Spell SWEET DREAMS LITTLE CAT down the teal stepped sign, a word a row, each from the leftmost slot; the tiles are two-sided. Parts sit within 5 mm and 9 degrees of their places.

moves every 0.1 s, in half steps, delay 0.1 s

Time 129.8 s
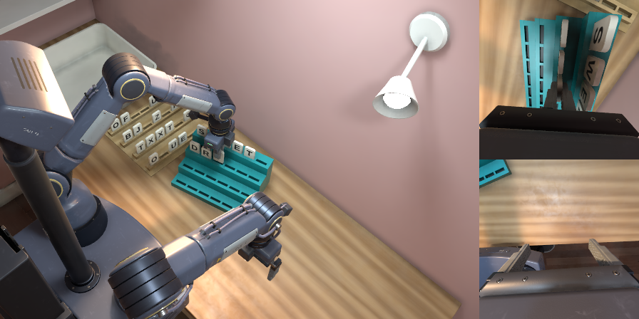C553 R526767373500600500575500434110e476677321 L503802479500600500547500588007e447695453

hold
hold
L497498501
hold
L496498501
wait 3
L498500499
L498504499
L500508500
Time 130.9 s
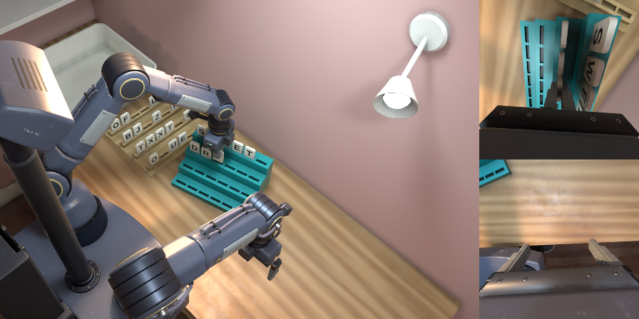C553 R526767373500600500575500434110e476677321 L503802479500600500547500588007e447695453

L498512499
L498512499
L498512499
L498510499
L498510499
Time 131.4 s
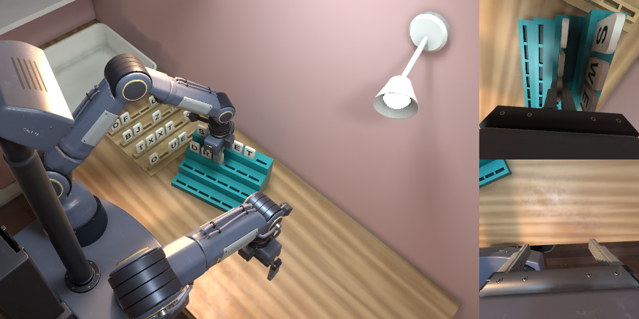C553 R526767373500600500575500434110e476677321 L503805479500600500547500588007e448697454

L498508499
L498504499500500500514
hold
hold
hold
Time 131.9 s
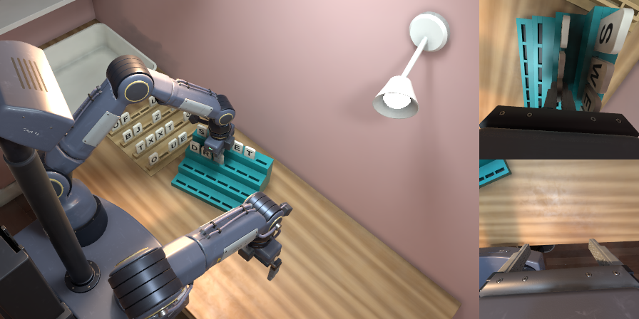C553 R526767373500600500575500434110e476677321 L503806479500600500547500588007e449697454

hold
hold
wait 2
L496484501
L493466502
L480446508
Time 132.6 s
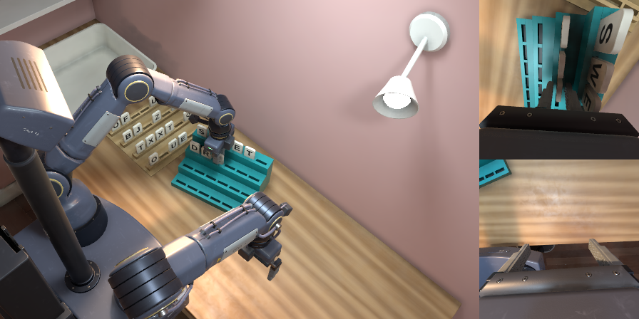C553 R526767373500600500575500434110e476677321 L503805479500600500547500588021e447696453

L460440518500502500500
L427448537500516500500e429460523
L399466551500534500500
L387480555500554500500
L384488556500572500500
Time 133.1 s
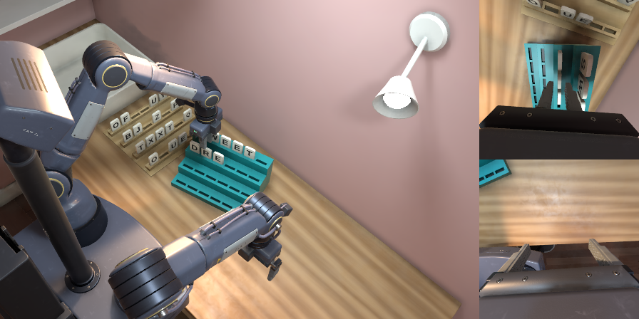C553 R526767373500600500575500434110e476677321 L487793487500600500560500580021e429686459

L389498556500580500500
L386504557499584502500
L389510556499582502500
L389518556502582501500
L389526554500580500500
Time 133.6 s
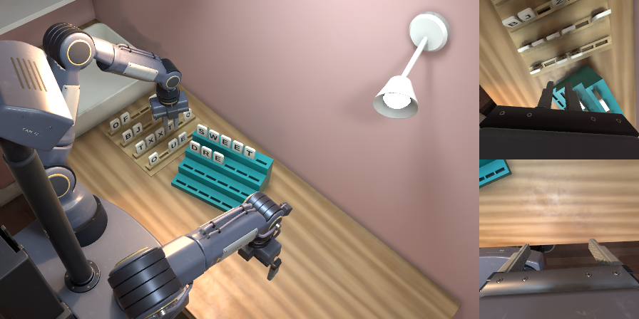C553 R526767373500600500575500434110e476677321 L458794502500600500598500521021e408684467

L389532554500580500500
L394538553500580500500
L394542551502578501500
L396548552502570501500
L394554551502562501500
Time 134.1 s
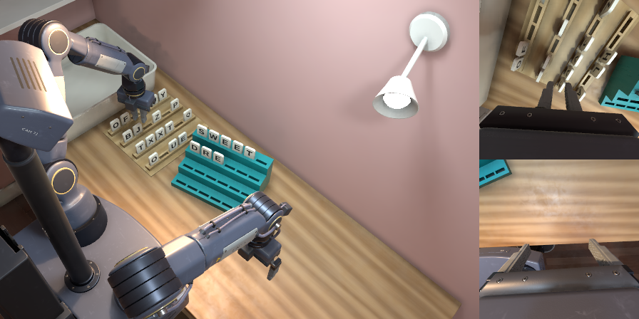C553 R526767373500600500575500434110e476677321 L431804516501600500588500453021e394689475

L407554545500542500500
L423548535500524500500
L447534527
L465522516
L485508508502500501500
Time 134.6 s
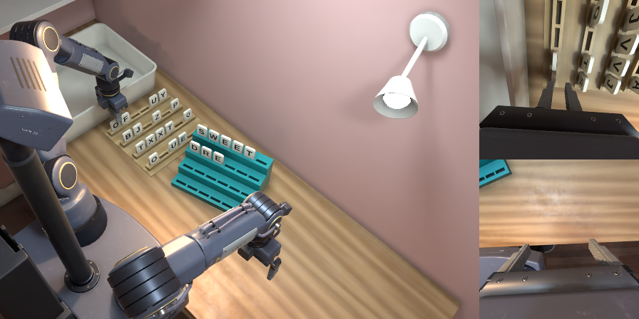C553 R526767373500600500575500434110e476677321 L411816525501600500573499431021e387696482

L494502500
hold
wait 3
L501498498
hold
hold
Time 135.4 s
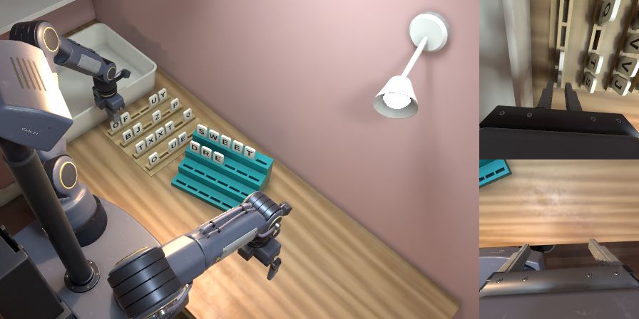C553 R526767373500600500575500434110e476677321 L410816526500600500573500431021e387696483

L501500498
hold
hold
L499508497
L499520497
L499530497
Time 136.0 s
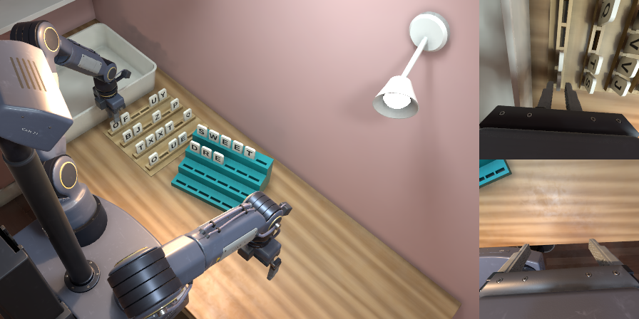C553 R526767373500600500575500434110e476677321 L410818526500600500573500431021e387698484

L500530500
L500524500
L498514499500500500479
L499506497
hold
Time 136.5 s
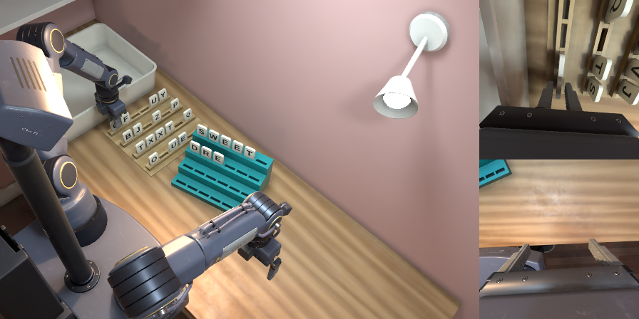C553 R526767373500600500575500434110e476677321 L410824526500600500573500431021e388701487

hold
hold
hold
L501496498
L501482498
